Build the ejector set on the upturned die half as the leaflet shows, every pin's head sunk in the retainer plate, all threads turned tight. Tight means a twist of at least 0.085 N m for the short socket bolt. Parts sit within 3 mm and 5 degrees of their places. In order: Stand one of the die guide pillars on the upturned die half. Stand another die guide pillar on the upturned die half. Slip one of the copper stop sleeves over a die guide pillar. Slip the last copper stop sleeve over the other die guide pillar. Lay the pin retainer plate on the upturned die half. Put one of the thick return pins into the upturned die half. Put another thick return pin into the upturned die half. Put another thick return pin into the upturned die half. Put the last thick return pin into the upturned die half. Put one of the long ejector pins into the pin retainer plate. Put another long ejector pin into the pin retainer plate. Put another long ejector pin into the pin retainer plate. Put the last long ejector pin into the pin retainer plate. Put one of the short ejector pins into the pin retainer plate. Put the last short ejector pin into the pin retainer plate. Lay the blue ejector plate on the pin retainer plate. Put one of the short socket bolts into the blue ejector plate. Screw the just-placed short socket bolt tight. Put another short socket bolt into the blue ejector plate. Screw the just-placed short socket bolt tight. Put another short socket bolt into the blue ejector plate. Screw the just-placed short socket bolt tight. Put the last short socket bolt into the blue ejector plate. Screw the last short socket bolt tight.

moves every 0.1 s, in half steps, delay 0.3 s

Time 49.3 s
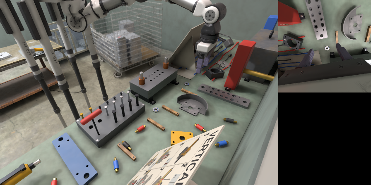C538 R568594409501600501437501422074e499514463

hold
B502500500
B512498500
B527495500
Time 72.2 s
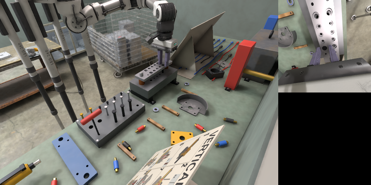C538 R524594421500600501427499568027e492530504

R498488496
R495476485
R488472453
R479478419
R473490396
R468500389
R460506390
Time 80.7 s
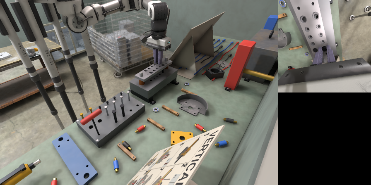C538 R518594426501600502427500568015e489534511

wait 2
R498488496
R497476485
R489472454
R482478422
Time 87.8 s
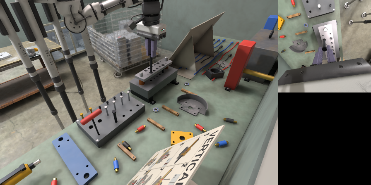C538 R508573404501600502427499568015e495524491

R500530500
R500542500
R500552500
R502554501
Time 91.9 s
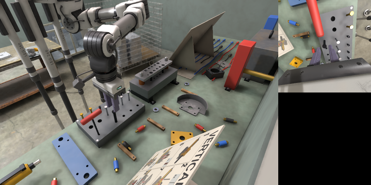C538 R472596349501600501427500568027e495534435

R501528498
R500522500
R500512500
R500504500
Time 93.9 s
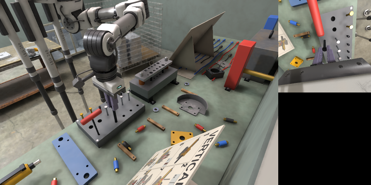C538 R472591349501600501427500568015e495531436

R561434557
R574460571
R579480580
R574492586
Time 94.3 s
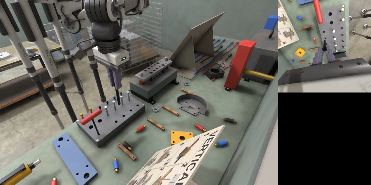C538 R480573357501600501427500568015e496524445

R566494593
R554494601
R544494606
R532496611500500500500
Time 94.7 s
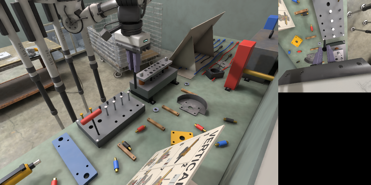C538 R495570374501600501427500568015e499523463

R522496610
R517500606
R515504594
R510512566
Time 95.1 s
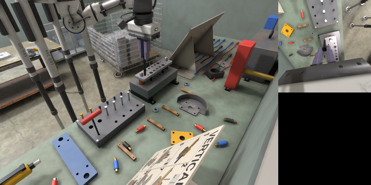C538 R502569397501600500427500568015e497525485

R504518535
R501516511
hold
R500500500
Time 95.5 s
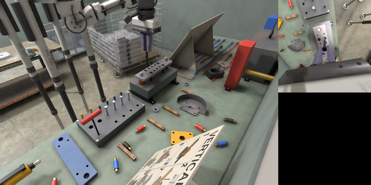C538 R504571411500600501427500568015e494527499

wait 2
R498502496
R495504493
R492506491
R491504492498500499500
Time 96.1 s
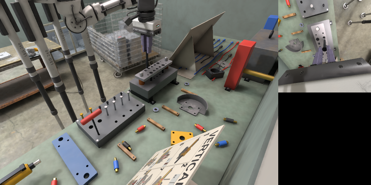C538 R504572411500600501427500568015e494528499

R494504495
R498504496
R500508497
R498510499
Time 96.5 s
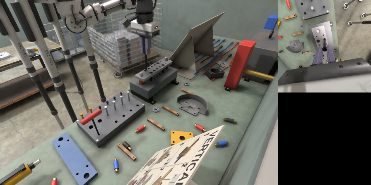C538 R503573409501600500427501568015e494528498

R499514502
R500518500
R500532500
R500544500
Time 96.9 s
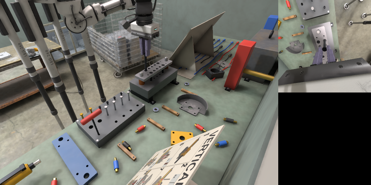C538 R502575409501600500427501568015e494529498

R502552501
R502552501
R500552500
R500550500
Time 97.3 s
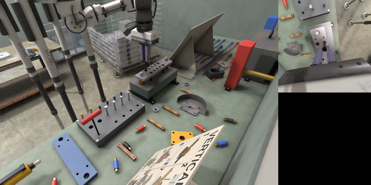C538 R503584409501600500427500568015e495533499

R500536500
R500520500
R502506501
hold
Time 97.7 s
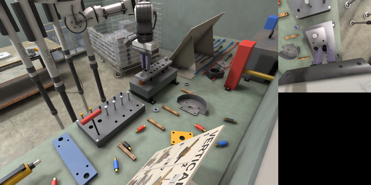C538 R503593409501600500427500568015e495537499

hold
R500500500501500498512
hold
hold
hold
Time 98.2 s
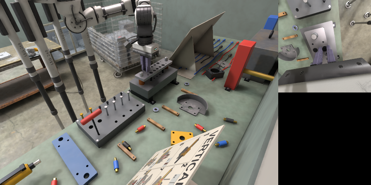C538 R503594409501600500427501568015e495538499

hold
hold
hold
hold
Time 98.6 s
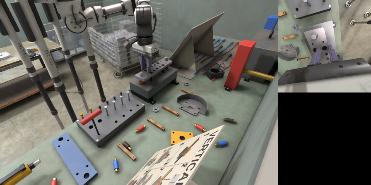C538 R503594409502600501427501568027e495538499

R500490500500500500496
R497476495
R485462477
R469460456
R453478434
R445498419
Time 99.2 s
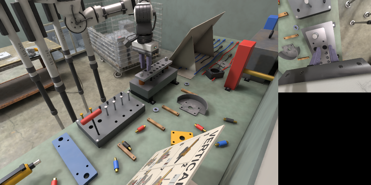C538 R502589408502600501427501568025e496535497

R442516414e521506407
R443526415
R449540428
R460546442
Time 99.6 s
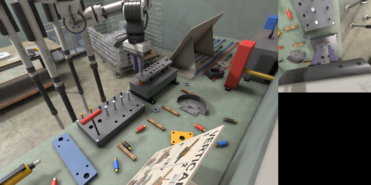C538 R491588392502600501427501568023e500533482

R476542466
R492530485
R500516497
R500506500
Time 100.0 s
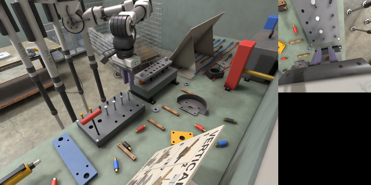C538 R483597380502600501427501568023e501536468

hold
R500500500502500501500
hold
hold
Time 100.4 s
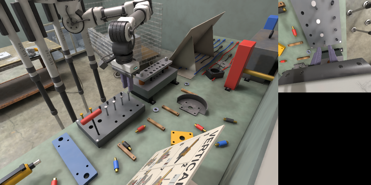C538 R483598380502600501427501568023e502538468

R500512500
R498524499
R498530499
R498524499
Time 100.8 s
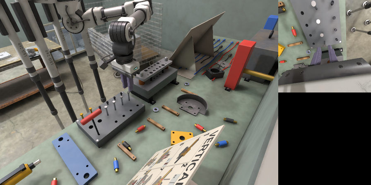C538 R483599380501600501427500568023e502538467

R499514502
hold
hold
R501500498499500502485
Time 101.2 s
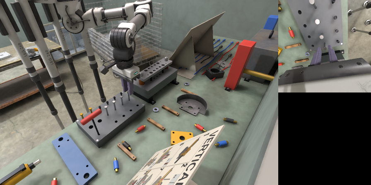C538 R483604380501600501427500568023e502540467

hold
R500500500
hold
hold
hold
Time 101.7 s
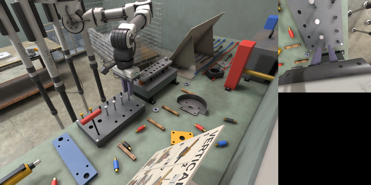C538 R483604380501600501427500568012e502541467

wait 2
R500488500
R500470500
R502442501
R503420503
R512402505
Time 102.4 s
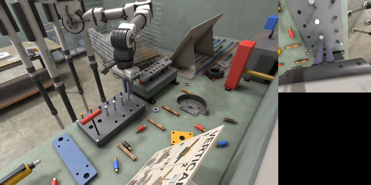C538 R483602380501600501427500568011e502539467

R523398509
R548410517
R570430525
R589458534
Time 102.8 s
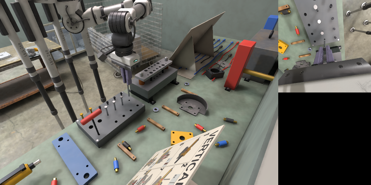C538 R485583381501600501427500568011e500530469

R597480543
R594490559
R583492573
R568492587
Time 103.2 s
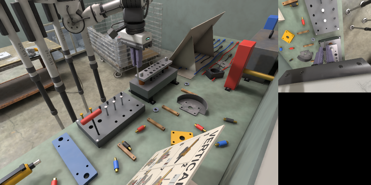C538 R499573386500600501427500568011e499527476

R554494593e478494581
R543498594e471480580
R534504587501500498500e471486575
R522514558
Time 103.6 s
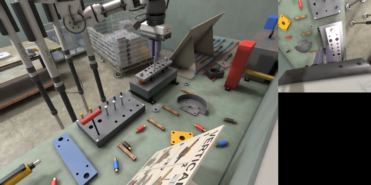C538 R516571404500600501427500568011e496528491

R513520532
hold
R500506503
hold
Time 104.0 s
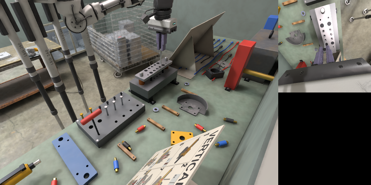C538 R521573417501600501427500568011e492527501

hold
R498502499
R497506497
R494506495
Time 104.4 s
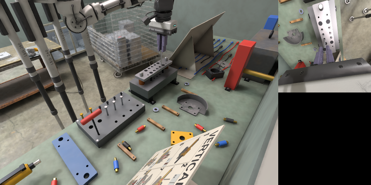C538 R521574418501600501427500568011e492527502

R494506495
R495504496
R497506497499500502500
R500508497
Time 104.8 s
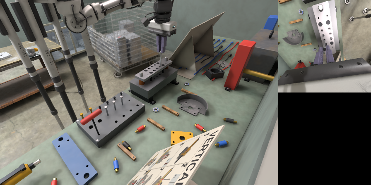C538 R520575417501600501427500568011e493528501

R500512500
R500514500
R500518500
R500528500
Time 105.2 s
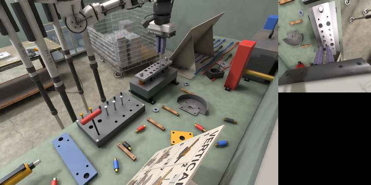C538 R520577416500600501427499568011e493529501

R500538500
R502544501
R500544500
R502544501
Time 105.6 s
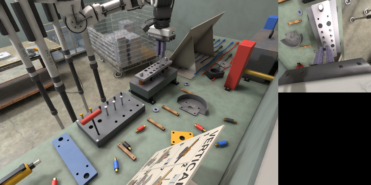C538 R520584416500600501427499568011e493531502

R500542500
R500532500
R500518500
hold
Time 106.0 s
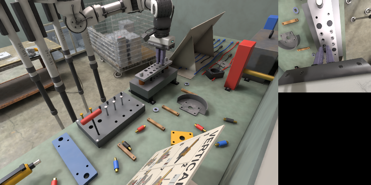C538 R520591417500600501427499568011e494536502

R500502500
hold
hold
R500500500500500500512
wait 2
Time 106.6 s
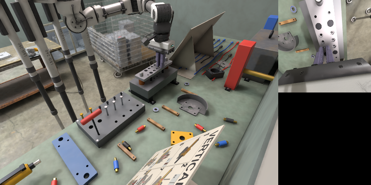C538 R520594417500600501427499568011e494537502

hold
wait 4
R498490496
R495478488
R483474462
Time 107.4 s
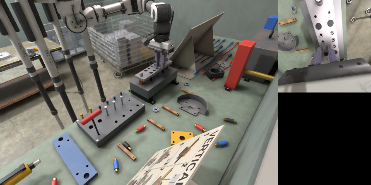C538 R520594417500600501427499568023e494537502

R470480433
R462492412
R455502404
R444510405
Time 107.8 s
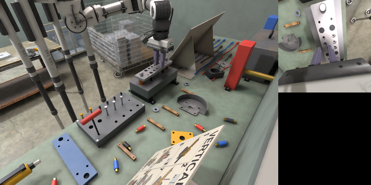C538 R517590409500600501427500568023e496534497

R434510410
R424510420
R415510430
R406510444500500500500
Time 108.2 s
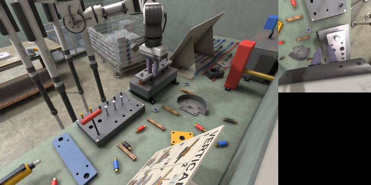C538 R504591388500600501427500568023e500533480

R403512454
R406516459
R419522465500500500500e500512448
R448526477
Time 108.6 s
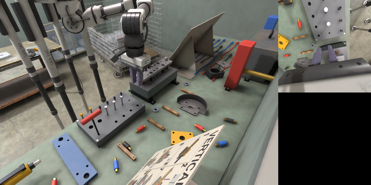C538 R488593378501600501427500568023e501533466

R477528491
R494518498
hold
R500500500
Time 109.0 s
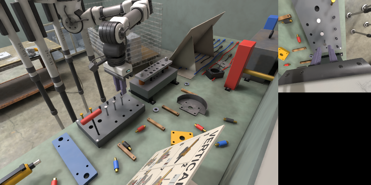C538 R476598373501600501427500568023e501535459

hold
R500502500
R500512500
R500522500
R500526500
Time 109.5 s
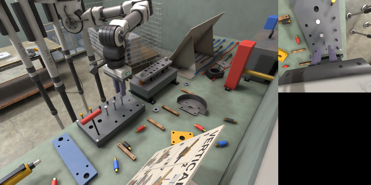C538 R476599373501600501427500568023e501536459

R500522500
R500514500
hold
hold
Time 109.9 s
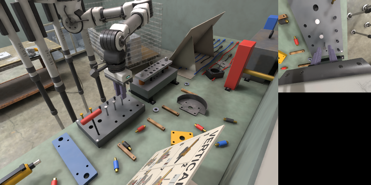C538 R476604373501600501427500568023e501538458

R500498500500500500485
hold
hold
hold
hold
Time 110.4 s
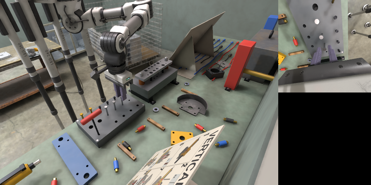C538 R476604373501600501427500568015e501538458

hold
R500488500
R500472500
R500446500
R502422501
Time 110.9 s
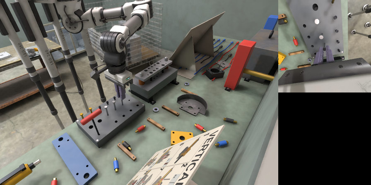C538 R476603373501600501427500568011e501538458

R510406506
R522402514
R543412526
R564428539
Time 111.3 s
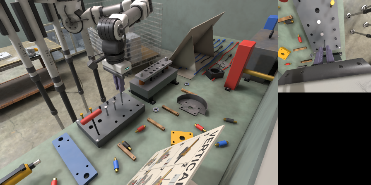C538 R477589373501600501427500568011e500531459

R580454547
R587476555
R586490565
R581494574
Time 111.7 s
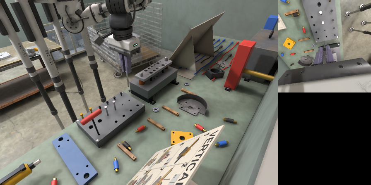C538 R488574380500600501427500568011e499525469

R571494584
R560494590
R546494597
R536496599
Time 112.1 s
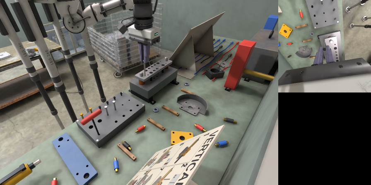C538 R505572395500600501427499568011e498526483

R531500597
R527506586e469502573
R517514557501500498500e474490549
R508518531e482486527
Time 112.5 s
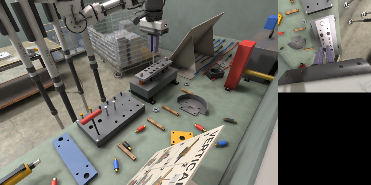C538 R514571417500600501427500568011e493528501

R502514510e492492509
Re497496503
hold
hold
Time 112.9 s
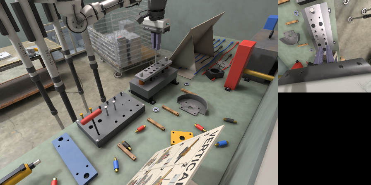C538 R515574423501600501427500568011e489526508

R498502499
R497504495
R495506493
R495506493499500502500
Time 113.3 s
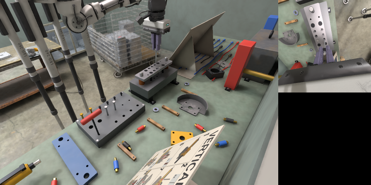C538 R515574423501600501427500568011e489526508

hold
R497504497
R498508499
R498512499
